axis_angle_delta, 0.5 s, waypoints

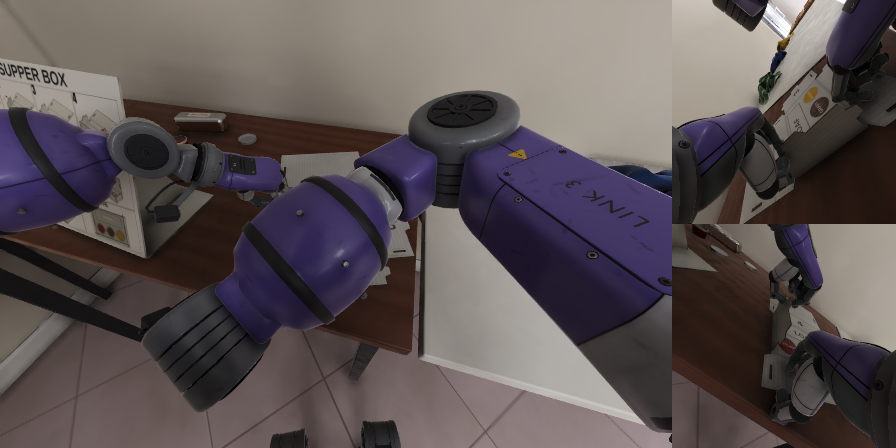R 377 63 799, 13 -4 -99, 95 -30 13, 17, tips 16 24 106, 17 70 107, 6 43 74, -10 40 66. L 536 83 850, 34 -14 -93, -7 98 -17, 0, tips 17 -35 106, 20 -48 106, 6 -45 63, -10 -44 55. Base. Head -5 50. Camera 196 -7 1175, 64 -6 -77, -9 -100 0

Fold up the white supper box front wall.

right position: 0.7 0.0 0.2; rotation: -0.03 -0.79 -0.61 0.3; gripper: 1.7; thumb: 0.1 0.1 -0.1; middle: 0.0 0.0 0.0; ring: 0.0 -0.1 0.0
left position: -0.1 0.0 -0.5; rotation: 0.32 0.95 -0.02 0.3; thumb: 0.1 -0.6 -0.2; index: 0.3 1.2 -1.0; middle: 0.0 0.0 0.0; ring: 0.0 0.0 0.0
base: 0.0 0.0 0.0
